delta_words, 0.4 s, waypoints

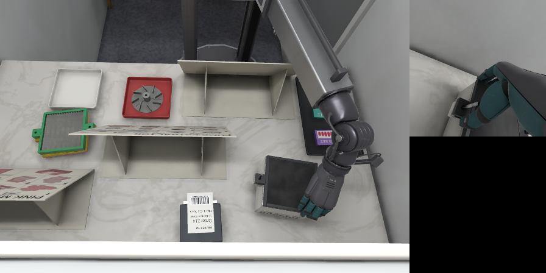R 334 770 146, 3 100 3, -32 4 -95, 85, tips 16 -5 123, 21 94 122, 4 96 123, -13 100 120, -28 89 104. Base. Camera 902, 2 92 40, 100 -3 0

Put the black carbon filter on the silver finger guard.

R up 1 away 1 tipaway 0 open 3t499498500i500502500m499502500r500502500l500504498 B500500500
